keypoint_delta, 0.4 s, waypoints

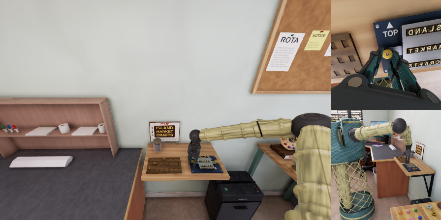R 201 684 586, 0 100 -1, 90 0 -43, 23. Base. Camera 729, 0 41 91, 100 0 0

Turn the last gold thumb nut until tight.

R494501508533499500468499498 B500500500
